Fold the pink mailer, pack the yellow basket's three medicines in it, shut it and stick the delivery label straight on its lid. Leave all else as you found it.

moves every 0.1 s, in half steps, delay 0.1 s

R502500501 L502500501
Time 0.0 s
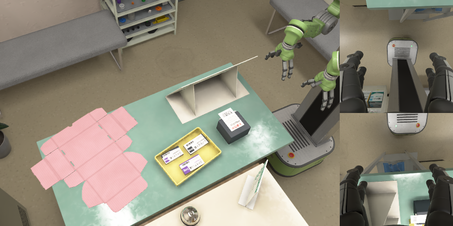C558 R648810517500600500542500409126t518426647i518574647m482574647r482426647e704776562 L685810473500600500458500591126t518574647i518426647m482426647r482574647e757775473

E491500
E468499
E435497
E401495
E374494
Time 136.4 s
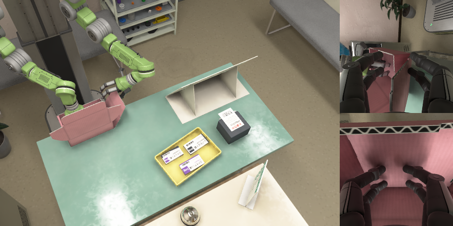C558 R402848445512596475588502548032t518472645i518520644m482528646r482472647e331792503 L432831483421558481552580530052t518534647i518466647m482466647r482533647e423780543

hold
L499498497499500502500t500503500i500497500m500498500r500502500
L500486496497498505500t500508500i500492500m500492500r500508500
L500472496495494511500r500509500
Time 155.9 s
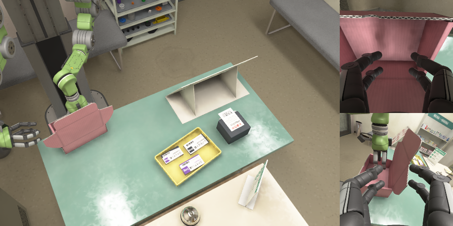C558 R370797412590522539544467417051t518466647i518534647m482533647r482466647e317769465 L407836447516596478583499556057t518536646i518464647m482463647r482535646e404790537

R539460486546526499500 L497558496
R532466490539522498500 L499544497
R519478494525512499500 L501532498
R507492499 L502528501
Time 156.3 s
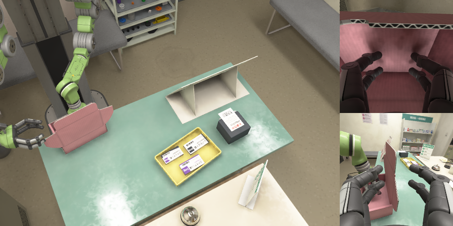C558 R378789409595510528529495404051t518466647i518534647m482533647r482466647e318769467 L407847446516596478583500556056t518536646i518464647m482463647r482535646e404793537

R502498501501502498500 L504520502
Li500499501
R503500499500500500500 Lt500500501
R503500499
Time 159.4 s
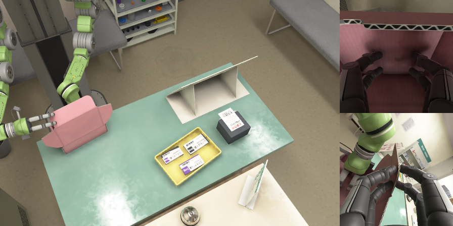C558 R386792425592509538526412459002t518493644i518511645m482505643r482486646e321783478 L407848446515596477583501556055t519536647i518465646m482463647r482536646e404793536

R495516509446494479500t500508497i500483493m500489495r500520491
R496516507447494477500r500521491 Li500493502
R497518505448496478500t500504498i500486494m500495497r500519491
R498518504447496480500t500503499i500489496m500497499r500516493
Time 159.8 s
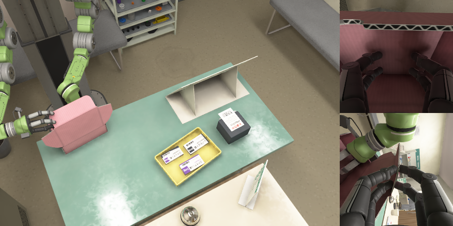C558 R385795427592509538512401495000t519496643i518510644m482501642r482486646e321786480 L407848446515596477583501556055t519536646i518464646m482463647r482536646e404793536

R500518504446496479500t500501500i500491497m500499500r500514494 Li500492502
R502518501446494479500i500492497m500501500r500513495 Lt500501501
R503518499447496480500t500500499i500493498m500502501r500511496
R503518499447496480500t500499500i500495498m500503501r500510496
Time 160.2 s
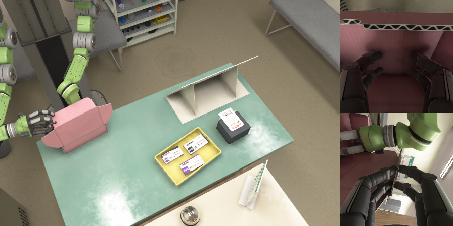C558 R384799428592510538497405532000t519495644i518510645m482502642r482486647e320790480 L407848446515596477583501556055t519536647i518464646m482463647r482536646e404793536

R503518499448496478500r500509496
R505518496447494477500t500501500i500494498m500501500r500511496 Lt500502500
R505516494447494480500t500502499i500490496m500497498r500514494
R505514494451496482500t500503499i500489496m500496498
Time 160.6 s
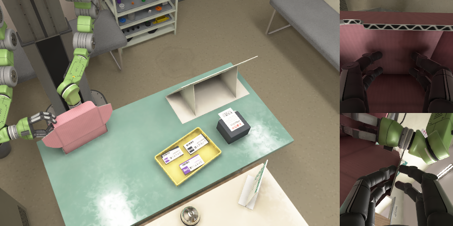C558 R385803427592509538481425563001t519494644i518512645m482504643r482486646e321793480 L407848445515596477583501556055t519536647i518464646m482463647r482536646e404793536

R505510496461496484500t500502499 Li500491502
R502504496478498491500i500490496
R501498498m500500501 Li500494501
Rt500501500i500491497m500501501r500513495 Li500496501
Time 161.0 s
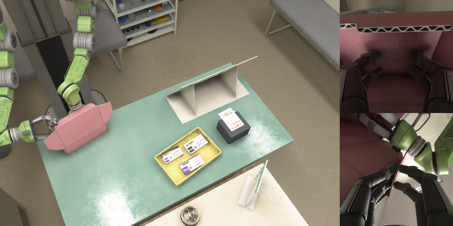C558 R385805427592509537475440576001t519495643i518512645m482501641r482486647e321794480 L407848445514596476583502556060t519536646i518461647m482463647r482536646e404793536

Rt499500500i500492497r500512495 Li500497501
R500494500502500501500t499500500i500495498r500507497 Lt500502501
R499490502520502508500t500500499i500499500r500501500 Li500498501
R497488505537502515500t501500500i500501500r500499500 Li500499501
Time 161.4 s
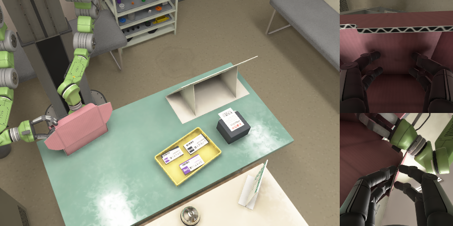C558 R385804427592510537477435573002t518494644i518512645m482502642r482484648e321794480 L407848445515596476583501556060t518536646i518461647m482463647r482536646e404793536

R496490507545504518500t501499500i500501500m500501500r500499499
R497490505548504520500t500498500i500502500m500503500r500499499 Li500500501
R499490506550504521500t500497500i500503500m500503500r500498499
R500488504548504520500t500490501i500508500m500513502r500493500 Li500501501
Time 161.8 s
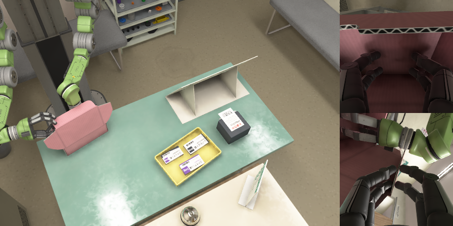C558 R385802427592510538490412546006t519492644i518515645m482505642r482483647e320792480 L407848445515596476582501557060t518536647i518461647m482463647r482536646e404793536

R501488503548506520500t500484502i500516500m500523503r500488500
R502488501548506520500t500479502i500524500m500531503r500484500 Li500502501
R502486501550504521500t500483502i500524500m500521502
R502484501549504518500i500512500m500510501r500493500e501478498 Li500503501
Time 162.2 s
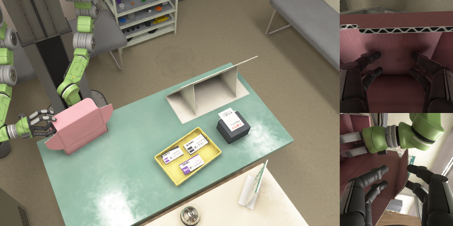C558 R385799428592510538506401513049t519471646i518537646m482532646r482469647e320789480 L407848445515596476582501557059t518537647i518461647m482463647r482536646e404793536

R502484501549506518500i500499501 Le500510504
R498486499548506520500t500498500i500493501 Lt500501501
R490488493545506518500 Li500504501
R475486483539508516500 Lt500500501
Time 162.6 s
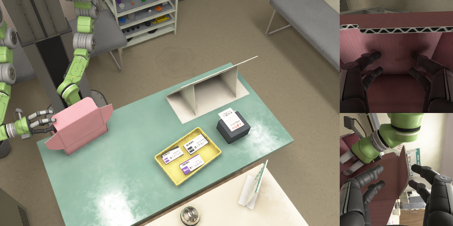C558 R384796427592510537519404478053t519466647i518536647m482534646r482466647e320786480 L407848445515596477582501557059t518537647i518462647m482463647r482536646e404793536

R452490466530512511500 L502522510i500505500
R440490454529516510500i500499500e480478478
R441498448532518512500
R457506449539518516500 Li500506500
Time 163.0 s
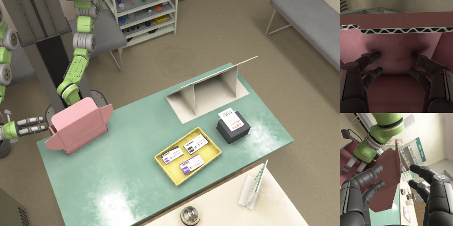C558 R373794418595509529523414454052t519466647i518534647m482534646r482466647e316782476 L407848445515596477582501557059t518537647i518462647m482463647r482536646e404792536

R477514452545518518500 Lt500499500
R494516454546518519500
R502522456548516520500 Li500506500
R504522457548516520500 Lt500498500
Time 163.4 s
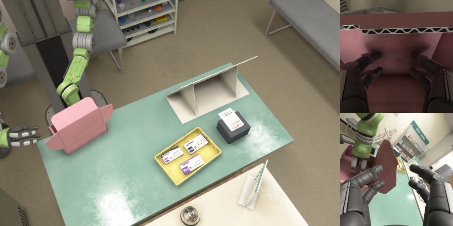C558 R370798407597514522526438426052t519466647i518534647m482534646r482466647e315779470 L407848445515596477582501557059t518537647i518462647m482463647r482536646e404792536

R503522459548516520500 Li500507500
R505522460548516520500 Lt500498500
R506520458548516520500e501494471
R505520460546516519500e501494471 Li500508500
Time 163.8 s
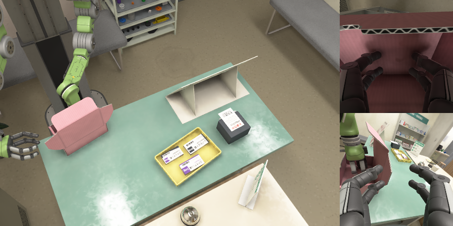C558 R370803398596520518523472407052t519466647i518534647m482534646r482466647e315777463 L407848445515596477582501557059t518537647i518462646m482463647r482536646e404793536

R505520464543516517500e501498471 Le500510504
R504514471533512515500 Lt501497500
R503506486518508509500 Li500508500
hold
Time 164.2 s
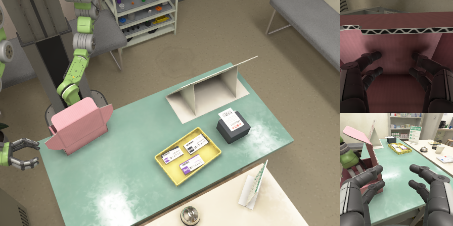C558 R371807392595526515516497401052t519466647i518534647m482534646r482466647e315775458 L407848445515596477583501556059t518537647i518463646m482463647r482536646e404793536

R501500503 Lt501496500i500509500
hold
R502500501500500500500
Li500510500
Lt500495500
R509504500498498499500 L503522511
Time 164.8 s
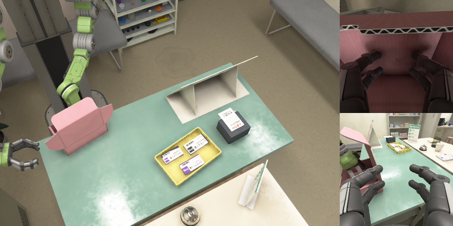C558 R371807392595526515516497401052t519466647i518534647m482534646r482466647e315775458 L407848445515596477583501556059t518537647i518463646m482463647r482536646e404793536

R527518496495494497500 L504528509
R541528494492488494500 L504532509t501495500i500511500
R549526500494484490500
R547518513497482489500
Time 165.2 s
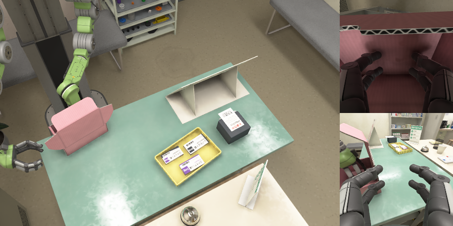C558 R376810391595523520522493403052t519466647i518534647m482534646r482466647e318775451 L407848445515596476583501556059t518537647i518463646m482463647r482536646e404793536

R543512526501480489500 Lt501494500
R532506534504478493500 Li500511500
R513504540505480498500
R501504546505482503500r500499500 Lt500494500
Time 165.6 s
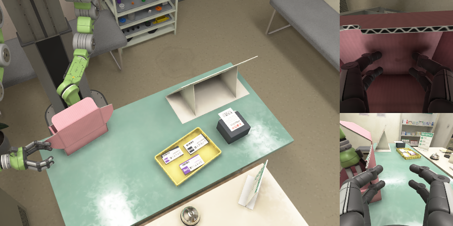C558 R383812397592516534536492407052t519466647i518534647m482534646r482467647e321773447 L407848444515596477583500556052t519535646i518468646m482463647r482536646e404793536

R501504550506482505500 Li500504501
R508502551505482507500r500498500 L503530511t500498501i500500502
R516502548506484505500 Lt500500501i500497502
R522502545505486503500r500498500 Lt500502502i500495503
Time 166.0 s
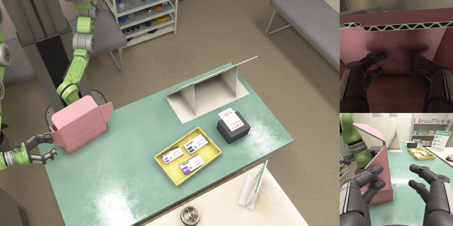C558 R383813407587518546548497412050t519468646i518534647m482534646r482467647e323772449 L407848445515596477583500556042t518531646i518473645m482463647r482536646e404793535

R526502540502486501500t500497501 Lt500503502i500493503
R525500531499488502500t500495501 Lt500504502i500491503
R516500517t500494501r500501500 Lt501505502i500489503
Rr500501500 Lt501506502i500487503
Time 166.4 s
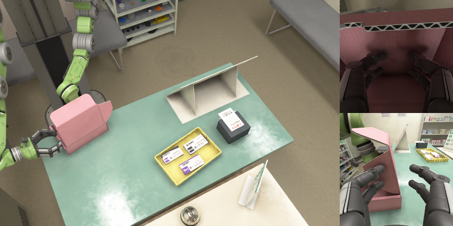C558 R387813414582519554555498417050t518468646i518534647m482534646r482465647e326772450 L407848445515596477583500556042t518531646i518473645m482463647r482536646e404793535

R504500502t500496501 Lt501507502i500485503
R503500499500500500500 Lt501508502i500484503
Lt500509502i500482503
Rt500499500 Lt500510502i500480503
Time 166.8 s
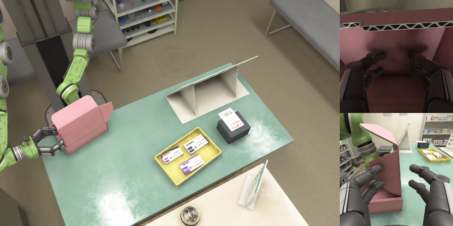C558 R387814414582518555556499417054t518464647i518534647m482534646r482466647e326772450 L407848445515596477583500556042t519531646i518473645m482463647r482536646e404793535

Lt500512502i500478502
Rt500501500 Lt500513502i500476502
Lt500514502i500475502
R504500502t500502500i500497500m500497500r500503500 Lt501514502i500477502
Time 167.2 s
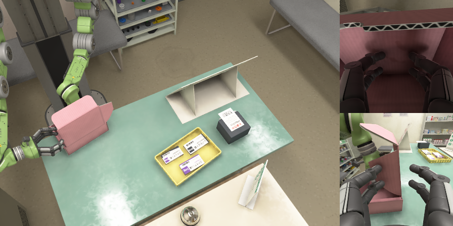C558 R387814414582519555556499417054t519464647i518534647m482534646r482466647e326772450 L407848445515596477583500556048t518531646i518468646m482463647r482536646e404793535

R512500508500498500500t500505500i500495500m500495500r500505500 Lt501515502i500478502
R521500515500494500500t500505500i500495500r500505500 Lt501515502i500478502
R527500518500492500500t500505500i500495500m500495500r500505500 Lt500516502
R527500518500492500500t500505500i500494500m500495500r500505500 Li500480501
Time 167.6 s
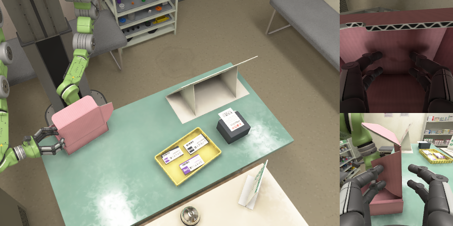C558 R389813416580518557558499419044t519470647i518530647m482530646r482470647e328772450 L407848444515596477583501556055t519534646i518463646m482463647r482536646e404793535

R525502517499492502500t500505500i500494500m500495500r500505500 Lt500514501
R525502517499494502500t499500500i500494500m500495500r500505500 Lt500513501i500484501
R527500514t500498500i500494500m500495500r500505500 Lt500501500i500501500m500505499r500496499
R528500512500498500500i500498500m500495500r500505500 Lt500490499i500515499m500513498r500487498
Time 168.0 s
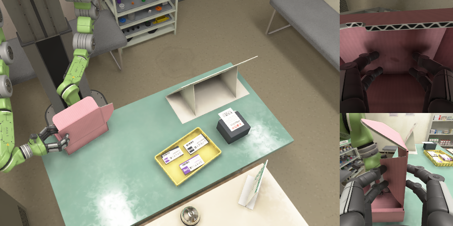C558 R394814420577519561562499422034t518473647i518524647m482524646r482476647e331772451 L407848445515596477583501556067t518540647i518457647m482463647r482535646e404793535

R529500508i500500499m500495500r500505500 Lt500482497i500526496m500522495r500478495
R527500505i500501500m500495500r500499500 Lt500478496i500531494m500522494r500478494
R514500503500506500500m500495500 L504530509501504498500t500482497i500526496m500512497r500489497
R500502504500510500500i500501500m500495500r500498500 L499528506500510500500t501491499i500509499m500497501r500503501
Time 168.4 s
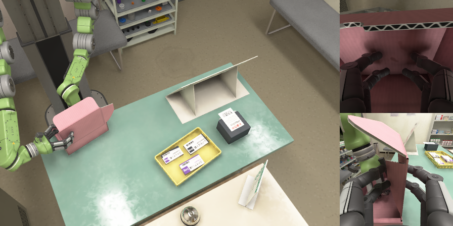C558 R399813421577519561563499422034t519472647i518522647m482519647r482479647e333773452 L408848445516596478583499556037t518531644i518478643m482485642r482514641e404793536

R488502505500514500500i500499500m500499500r500501500 L494526504497514501500t501502503i500486504m500482505r500519505
R482502504500516500500t500507498i500490497m500491496r500511497 L493524501496516503500t501509504i500480505m500478505r500522505
R482500504501516498500t500514496i500481493m500481492r500520493 L495524502496516503500t500511504i500477504
R485500503501514498500t500518495i500476490m500473488r500525490 L499526502498514504500t500511504i500477504
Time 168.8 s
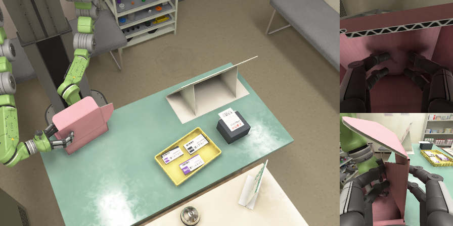C558 R397814422583519553554499416027t519475646i518518645m482518647r482481646e329777461 L407848445514596477588498548038t519531645i518477644m482469646r482531646e404794536

R490500502500510500500t500513496i500483493m500475488r500517493 L501528503498510504500i500477503
Rt500510497i500489496m500475488r500512496 Lt500510503i500478503
Ri500490497 Lt499510502i500480502
Lt499509502i500482502
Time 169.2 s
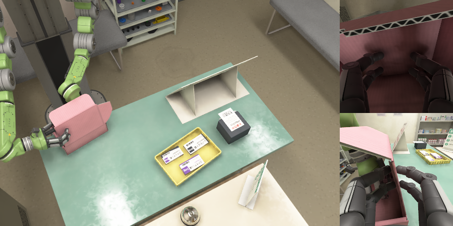C558 R395814423586519548549498413005t518484644i518506641m482511645r482492642e327778464 L407848445513596476590499543054t519536647i518466645m482464647r482536646e404794536

Rt500507498i500493497m500481491r500509497 Lt499502501i500493502m500502500r500498500
R503502499500492500500t500502499i500498499m500494497r500503499 Lt500495499i500506500m500510498r500491498
R506502496496486498500t500500499i500501500m500501500r500500499 Lt500487497i500518498m500519496r500481496
R508502493496484498500t500499500i500501500m500501500r500499500 Lt500480495i500526494m500525493r500475493
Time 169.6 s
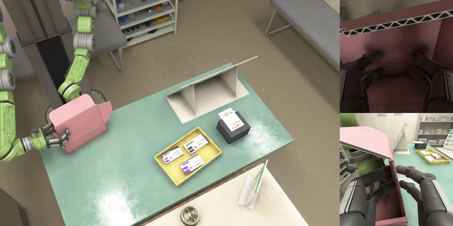C558 R395814422584519551552497415006t518484644i518506642m482512646r482492643e329777461 L407848445512596476590499543056t518537646i518465645m482469646r482531646e404794536

R506502492496484498500t500498500i500501500m500502500r500499500 Lt500481497i500524496m500517496r500483496
R500500491500488500500t500497500i500502499m500503499r500498499 Lt500489499i500509499m500502500r500498500
R492500489504494502500t500493501i500508501m500508500r500492501 Lt500502503i500484505m500481506r500519506
R485500486504500505500t500486502i500520502m500517501r500481502 Lt501507503i500479505m500478505r500522505
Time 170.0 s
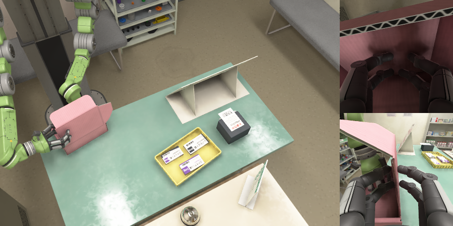C558 R396814421579518558560496420013t518481644i518511643m482514645r482488643e331773453 L408849445514596476591498542027t518528644i518486642m482486642r482514642e404794536

R478498482503500504500t500481502i500530502m500521501r500472502 Lt501508504i500481504
R474500480t500481502i500529502m500520501r500469501 Lt501508504i500481504
R472500481502502501500t500485501i500515501r500485501 Li500482503
R459500475502512501500t500491500i500504501r500497500 Lt500506502i500482503
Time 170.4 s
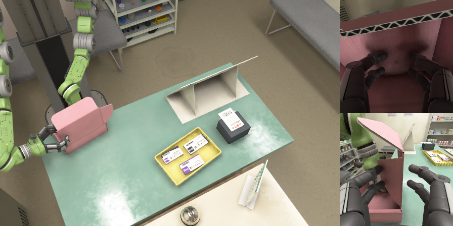C558 R391814417579518559560499420064t518460647i518540646m482536647r482458646e329771450 L407848445513596476591498542044t519533646i518473645m482467646r482533646e404794536

R446500466500522500500t500497500i500498501 Li500483503
R435500460500526500500t500502500 Li500484503
R432500461498526499500t500504500i500499500 Lt500506502i500483503
R437500474487518498500t500504500 Lt500507502i500483503
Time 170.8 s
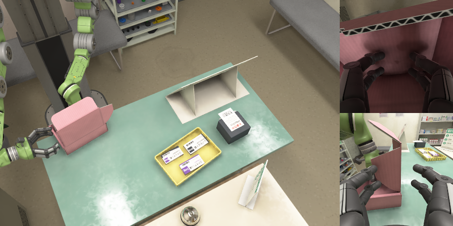C558 R379813410587518546547499412068t518456647i518540647m482540647r482459646e320773452 L407848445513596476590499543047t518532647i518470645m482466646r482534646e404794536

R445502494476506499500t500503500 L501528507499496502500i500482503
R456504516462492499500 L501510507499480502500
R464504531453480500500 L498486508499466502500t501507501i500481502
R468504540448474500500 L497458519503470504500i500483502
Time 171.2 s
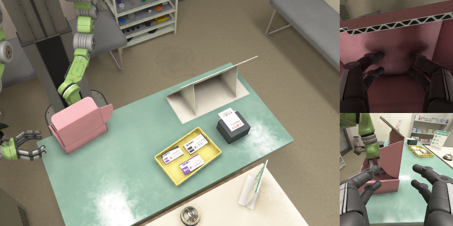C558 R368814410588526540546480413064t518460647i518540646m482540647r482459646e316775459 L407847445514596477586499550057t518537648i518464647m482466646r482534646e404793536

R467502544448472500500 L498430530508482506500t500498499i500497500
R466502548448472500500e498520544 L500418545512492511500t500495499i500510499
R469502547450472501500e500510545 L504418549515496514500i500513499
R480506544451470504500 L522428554516490522500t500497499i500511499e514464507
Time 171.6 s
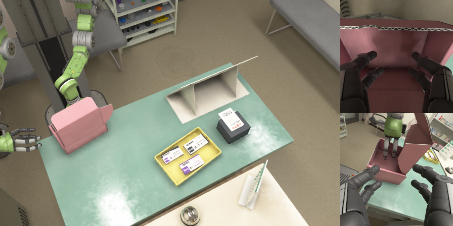C558 R361816418580542543560452436064t518460647i518540646m482540647r482459646e315777469 L406834451511598485580501560062t519536647i518458648m482466646r482534646e405785537

R490506537451470509500 L544442559513480531500
R506512532453470517500e517504545 L566464561509472539500e526504520
R515508528456470520500 L577472560506466541500e528506521
R521510529457470523500 L583480558505462543500e528500521
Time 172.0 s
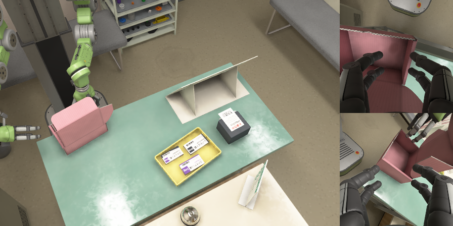C558 R359818425566563540575441470064t518460647i518540646m482540647r482459646e318777478 L415824463489599492568513572052t519534646i518466647m482466646r482534646e409784542

R522510527455472522500e520520548 L581480557504460545500e528490516
R522512527455472522500 L573480546502460544500e528488507
R522512527457472523500e517526551 L566480534501462541500e530486499
R521512529456472525500 L558482518500460540500
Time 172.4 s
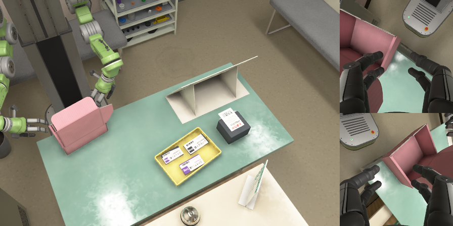C558 R363821430547584528586450505064t518460647i518540646m482540647r482459646e322783489 L430819473461591487538529588052t519534646i518466647m482466646r482534646e415781544

R524510528456470525500e510524555 L553482507500460540500e532490494
R535514533459468524500 L547482504500460540500
R549512541460468525500 L548482502498460539500
R567510550461468527500 L546482499498458539500
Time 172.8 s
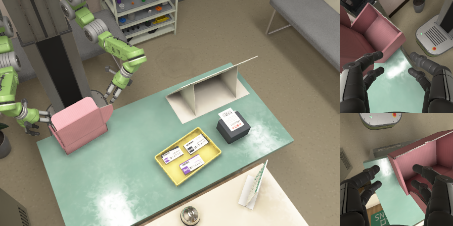C558 R369824436527596508589473537064t518460647i518540646m482540647r482459646e324789499 L441815474442577472502535594052t519534646i518466647m482466646r482534646e422779543

R581510553466468527500 L542482492498458539500
R588514543472474519500 L539484486496460538500
R590518530478482511500 L534486477496460538500
R585524514486492502500 L530488468495458540500
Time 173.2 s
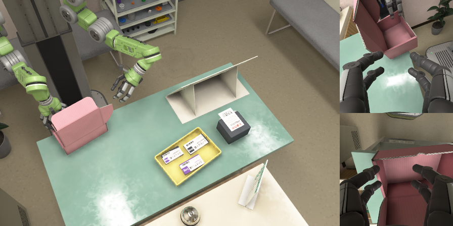C558 R385827445510599488581499558064t518460647i518540646m482540647r482459646e329794502 L450811471434558452464532588052t519534646i518466647m482466646r482534646e427779543

R575534502491498495500 L526488462495458540500
R550548494494500495500 L523488455495458540500
R528560490495500493500 L520490452494460538500
R514566487495500493500 L517492455493462535500
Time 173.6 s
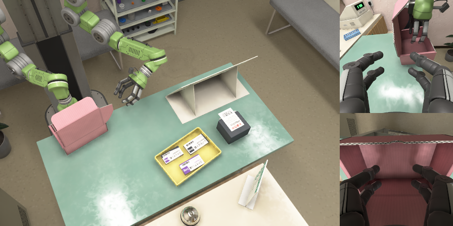C558 R400835445511598482580502560064t518460647i518540646m482540647r482459646e334798500 L456808462437536431433518572052t519534646i518466647m482466646r482534646e428782544

R507566486495500493500 L513490462495468531500
R501554489496500495500 L506494476497480519500
R499540493
R498532495
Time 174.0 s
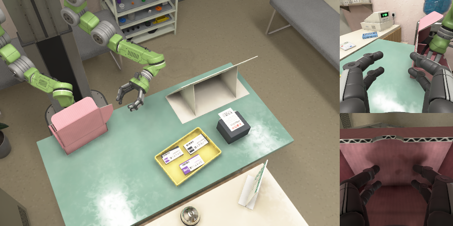C558 R402847442514597479580502561064t518460647i518540646m482540647r482459646e333802501 L459807455445524420418506557052t519534646i518466647m482466646r482534646e427784545

R497532496
R495532497i500501502
R495532497
hold
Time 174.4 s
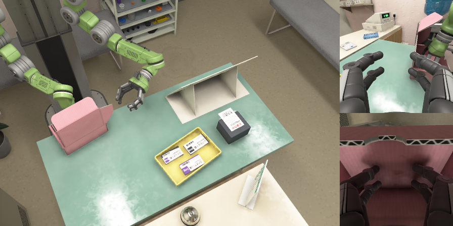C558 R402848442516596479579501561064t518459646i518539645m482540647r482459646e333802500 L458806456446524419418507557052t519534646i518466647m482466646r482534646e427784545

Ri500502503
hold
Rt500501501i500502504
L501500494
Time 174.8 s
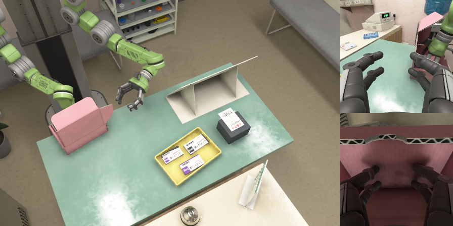C558 R403848442515597479579500561064t518460646i518539645m482540647r482459646e333802500 L458806455446524420418507557052t519534646i518466647m482466646r482534646e427785545

L500500491
Ri500503504
Rt500501501
hold
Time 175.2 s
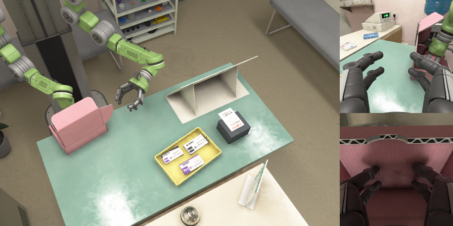C558 R402848442516597480579500561063t518460647i518539646m482540647r482459646e333802500 L458806455446524420418507557052t519534646i518466647m482466646r482534646e427784544

Ri500504504
L502510487504500502500
Ri500504503 L498530472510500507500
L491540460511502510500
Ri500505503 L480536456505508512500
